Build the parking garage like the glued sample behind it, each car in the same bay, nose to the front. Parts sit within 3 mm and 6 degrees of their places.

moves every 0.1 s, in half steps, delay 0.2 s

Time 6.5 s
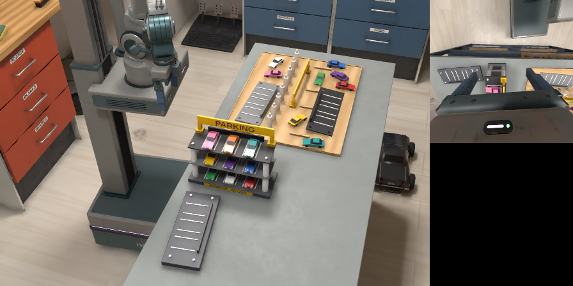C543 R453740558500600500522500598110e438657641

hold
R500494500
R500482500e500482500
R500466500e500464500
R500452500e500454500
R500448500e497456503
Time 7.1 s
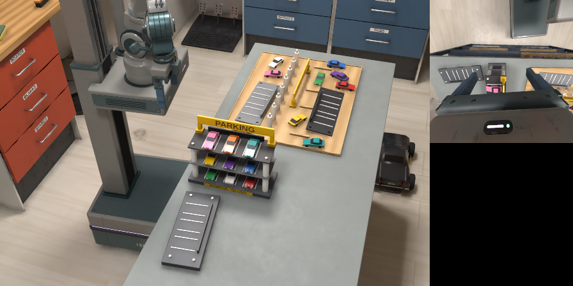C543 R453737558500600500522500598110e438656641

R500450500e496458501
R500456500e499458501
R500460500e501458499
R500462500e503458500
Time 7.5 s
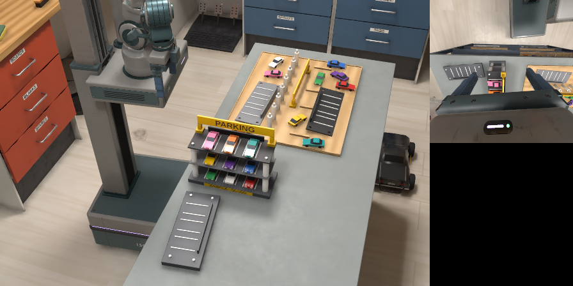C543 R454727558500600500522500598110e437647641

R500470500e506458497
hold
hold
hold
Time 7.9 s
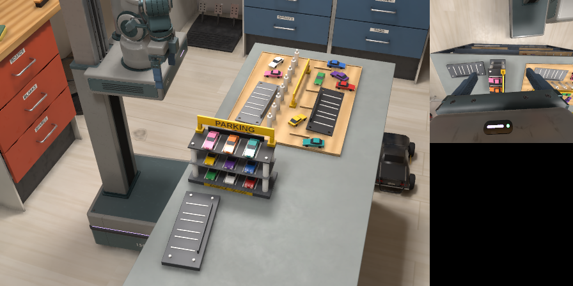C543 R453720557500600500522500598110e438638641

hold
hold
hold
R509500503
R526506511
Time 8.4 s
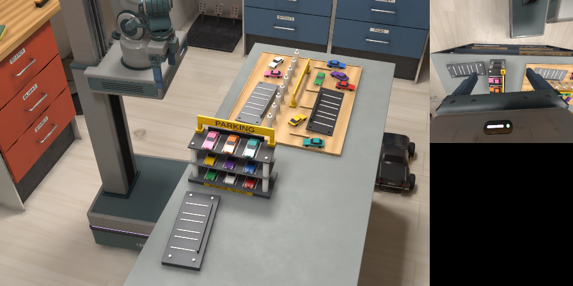C543 R453720557500600500522500598110e438637641

R553514520501500501500e506500503
R580524536e510500504
R603530549500502503500e513502507
R621534570500502503500e516502510
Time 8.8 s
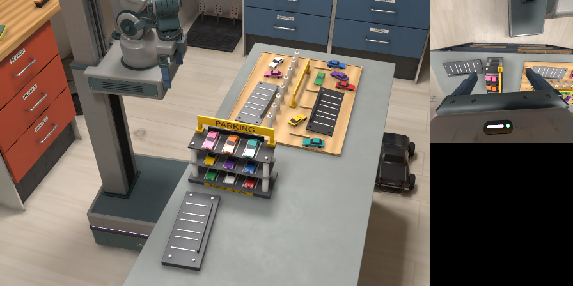C543 R461722560500600500522500598110e439637641

R630536590500500503500e517502511
R633540610e517502514
R630540627499500501500e516502515
R619536641e514502517
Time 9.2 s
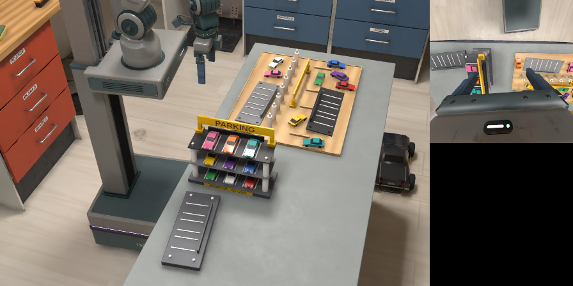C543 R486730576498600500523500597110e442637643

R605532650500500497500e512502520
R587528649e510502521
R567524643e507500518
R548520628500500497500e506500514
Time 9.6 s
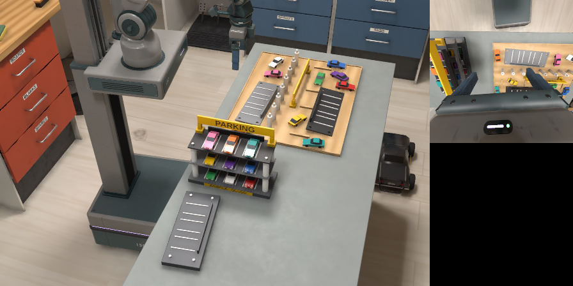C543 R510737605498600499523501597110e445638647

R534514603501500496500e504500513
R521510576e502500510
R511506547
R505502518
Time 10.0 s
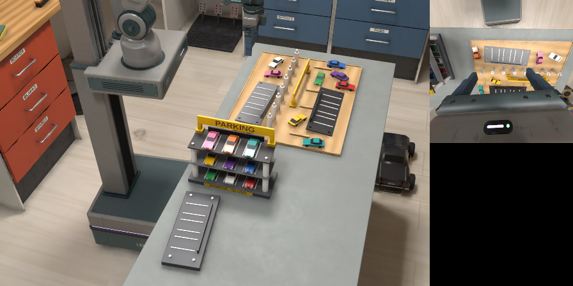C543 R520741630499600499523501597110e447638650

hold
hold
hold
R500500500
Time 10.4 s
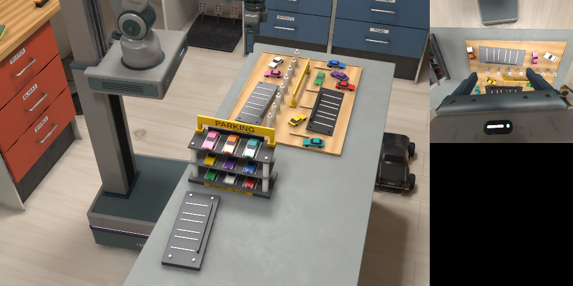C543 R521741634500600500523500597110e447638651

B492500500
B480500500
B471500500
B475500500
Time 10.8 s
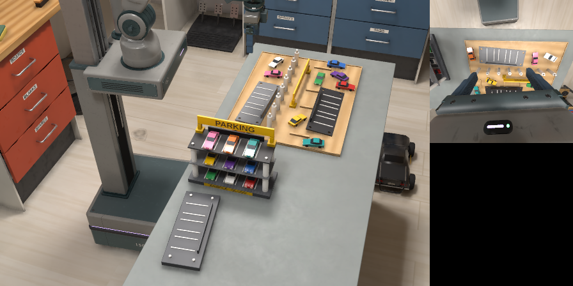C543 R520742634499600500523500597110e446638651

B487500499
B497500493
B501500481
B501500466
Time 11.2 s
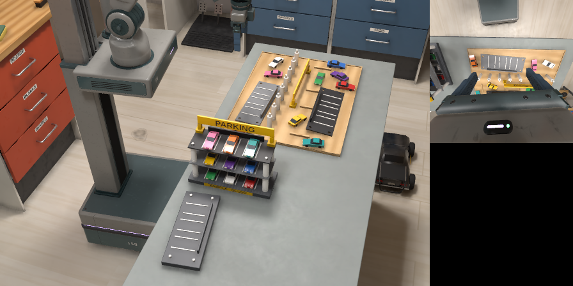C543 R511741636500600500523500597110e437638653

R497498497 B501500453
B500500443
B500500435
B500500428
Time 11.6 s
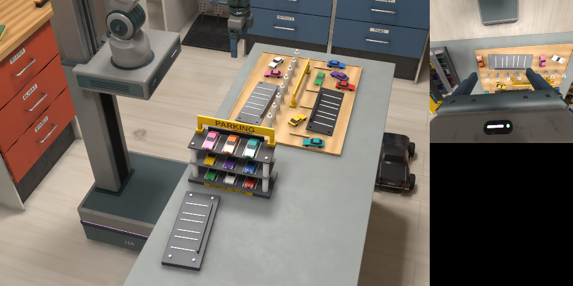C543 R508741624500600500532500595110e437638650

R499500499 B500500422
B500500419
B500500419
B500500421
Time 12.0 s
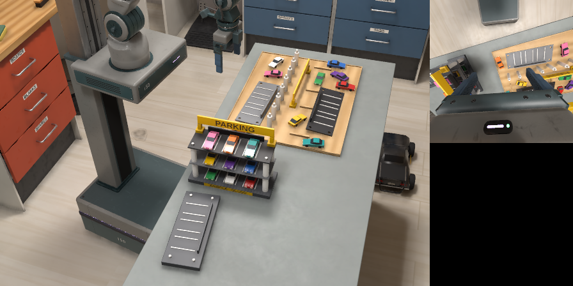C543 R497741601500600500551500586110e433638641

B500500424
B500500430
B500500439
B500500450
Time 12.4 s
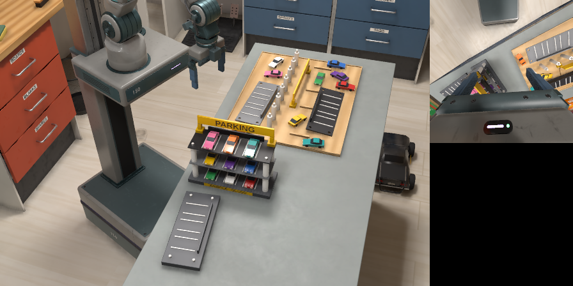C543 R481741580500600500569500572110e427638633

R501500501 B500500461
B500500474
R501500501 B500500487
R501500501 B502500502
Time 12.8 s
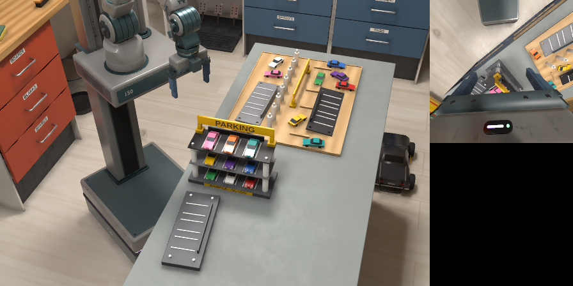C543 R468741568500600500579500561110e422638628

B506500516
B511500531
R503500500500498500500 B517501545
B522501558
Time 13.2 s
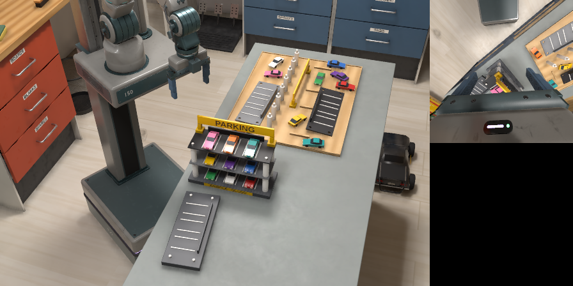C543 R471741569500600500578500563110e423638627

R503500503 B525501567
B528502573
B530502578
B530502579
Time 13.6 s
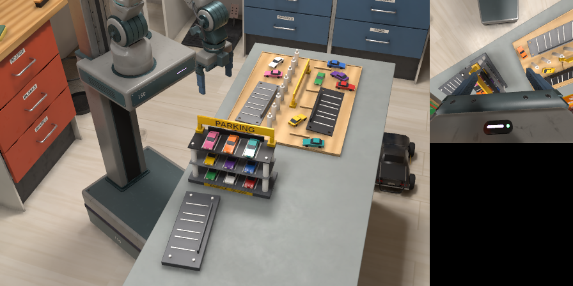C543 R495741578500600500563500577110e437638626

B530502577
B528502573
B526502567
B522501556
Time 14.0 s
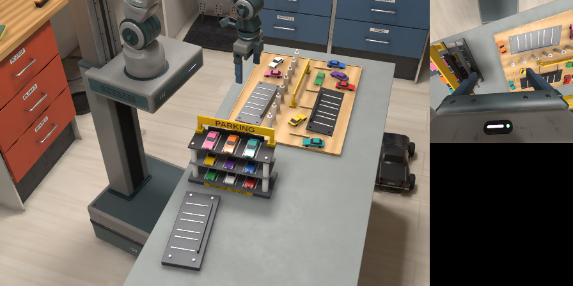C543 R517741591500600500547500588110e449638627

B518501544
B512501531
R499498499 B506501518
R499498499
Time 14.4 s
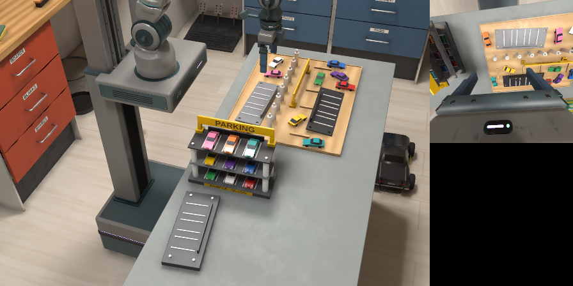C543 R533741605500600500533500594110e461638630

R499500496
hold
R500500500
hold
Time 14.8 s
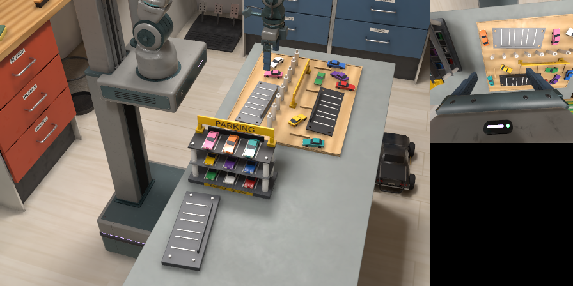C543 R534741606500600500531500595110e463638630

hold
hold
hold
R509498511500492500500 B500500500
R523500525500480500500
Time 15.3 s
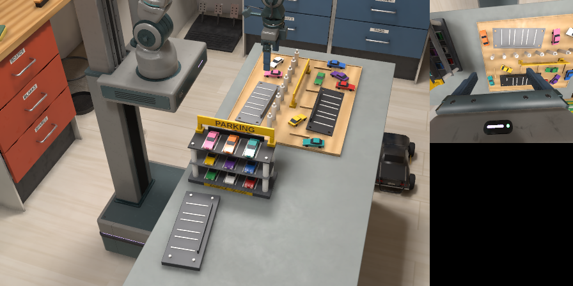C543 R534741606500600500531500595110e462638630

R546516550500462500500
R565534568500450500500
R573548580500442500500
R576554582500438500468
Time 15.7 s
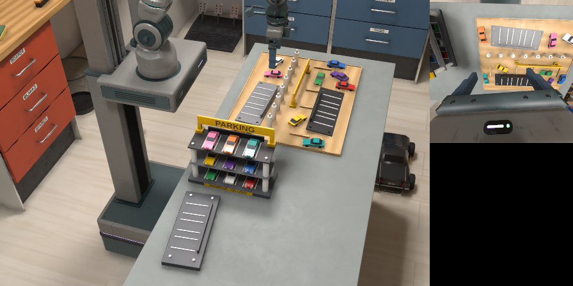C543 R539742611500600500518500598110e466639630

R576556585500438500500
R576556585500438500460
R575556584501438499467
R576556582501438499500
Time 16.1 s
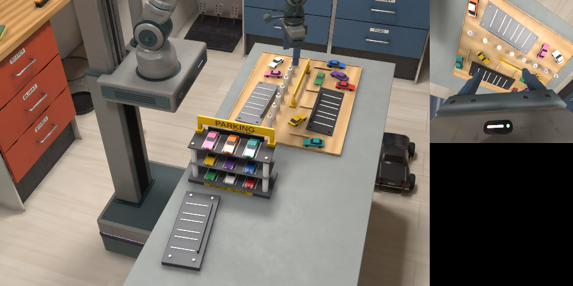C543 R555753628499600500475500597079e481646631

R576558582501438499500
R578558584501438499500
R575560584501440499500
R572562578499442499500
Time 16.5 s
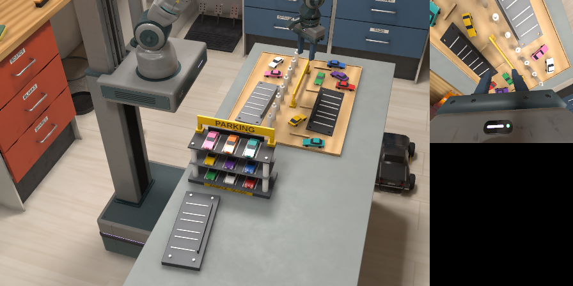C543 R570765645499600500435499576046e498658634

R562566566499450499500
R547566552501462499500
R526570528501478499500
R510570510
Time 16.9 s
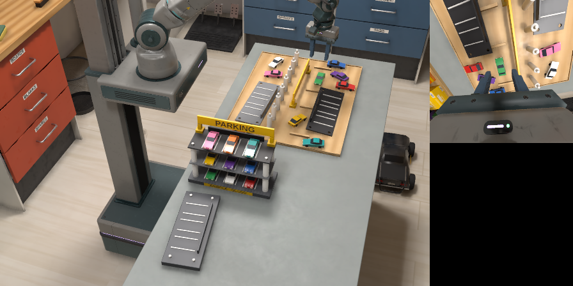C543 R585778662499600500410499544046e513674639

R503562500
R501546499
R499526499
R499512499
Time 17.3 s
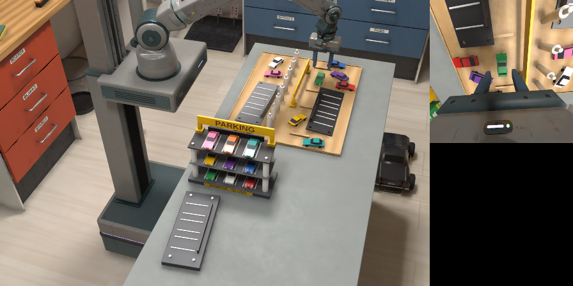C543 R589792666499600500406499535046e519685641

hold
hold
hold
hold
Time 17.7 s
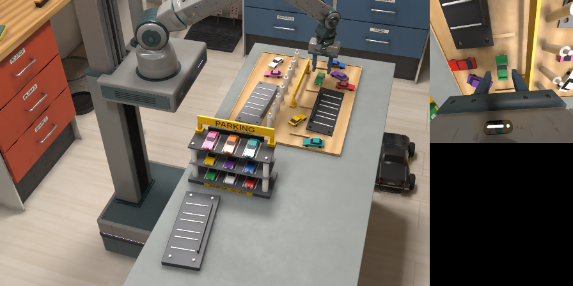C543 R589795665500600500406500535046e520687641

R500500500
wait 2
R499522501
R496540501501502499500
R496542501
R499526501500502497500
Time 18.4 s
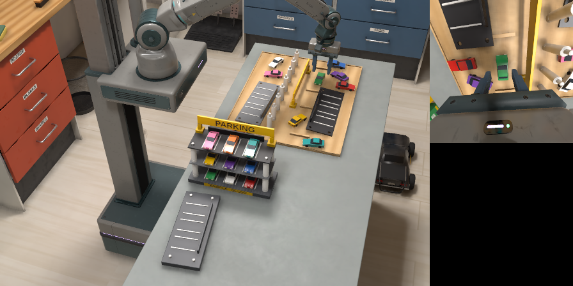C543 R589797665500600500406500535046e521688641

R499516501
R499510501
hold
hold
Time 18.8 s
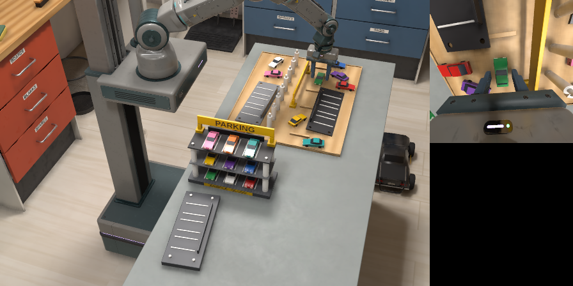C543 R588803666501600500407501536046e522691642

R500498500500500500460
R500500500500500500460
R500500500500500500469
hold
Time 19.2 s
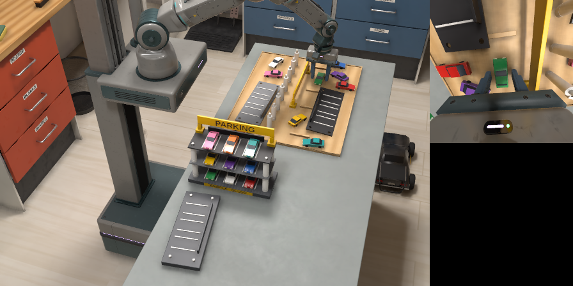C543 R588804666501600500407501536031e522691642

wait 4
R499482499
R497460494500502500500
R484436476500506500500
R467424454501512501500
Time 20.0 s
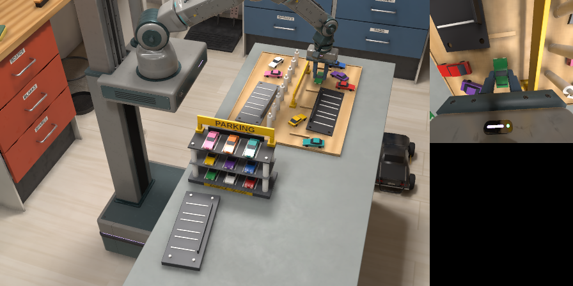C543 R588802666501600500407501537028e522690642

R448430427501518501500
R436444408500524500500
R429460398500526500500
R426464398500526503500
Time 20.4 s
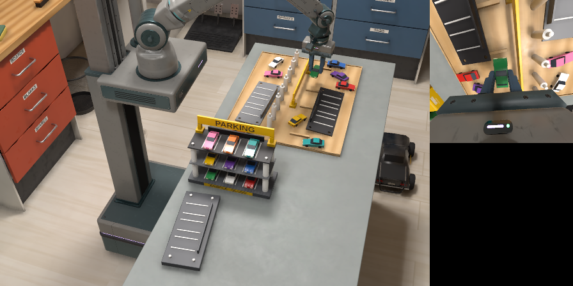C543 R580788655501600501411501546028e515677636

R426466395500524503500
R428462396500524500500
R428460399500524500500
R429456401500526503500
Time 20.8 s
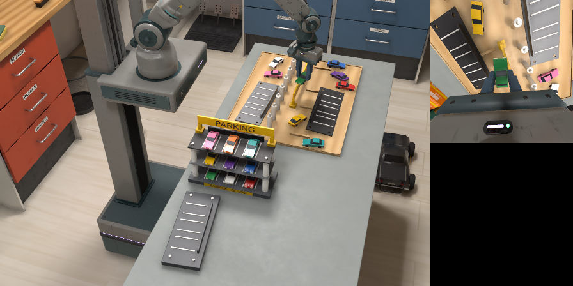C543 R565780633501600500421501561028e502663626

R429454401500526503500
R431450402500524500500
R431448402500524500500
R431448402499524501500
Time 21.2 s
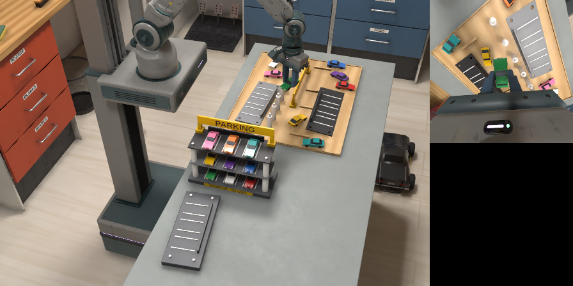C543 R550771613501600500433500574028e488653619

R434448402500524503500
R432446403501524501500
R432446403500524500500
R431448402500524500500
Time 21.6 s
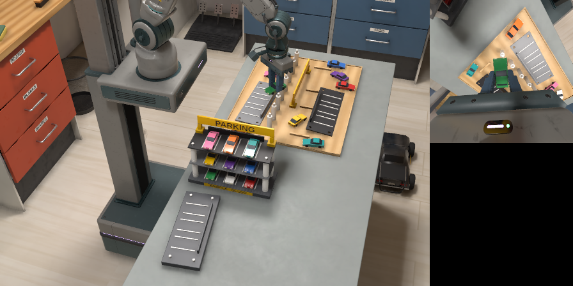C543 R536760593501600500447500585028e474645615

R432450403500524500500
R432452401499524501500
R431458399499524501500
R428466399500524500500
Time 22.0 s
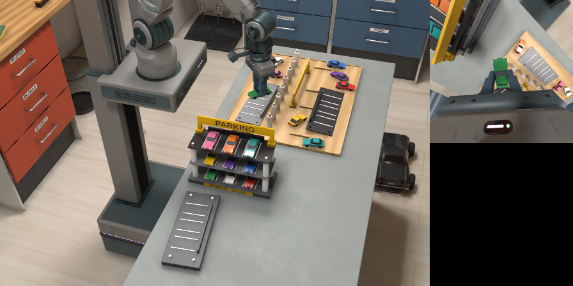C543 R520748570501600500464500593028e461641614

R426474395500526500500
R426484395500526500500
R426500395499526501500
R426514395499526501500
